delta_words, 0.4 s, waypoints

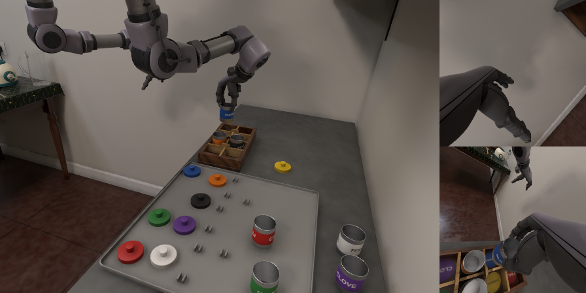R 42 340 950, -1 100 0, -57 0 82, 42, tips 14 18 124, 23 75 125, 5 75 125, -12 42 56, -28 39 51. L -298 371 1300, -31 89 33, -50 14 -85, 96, tips 15 12 123, 26 -105 124, 5 -106 125, -16 -106 122, -40 -102 103. Base. Camera 503, 2 47 88, 100 -5 0

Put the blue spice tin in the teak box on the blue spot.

R left 3 down 24 away 12 cw 1 tipright 1 close 15t503522495i499489498m500488497r500499501l500500500 L right 0 tipaway 0 B500500500
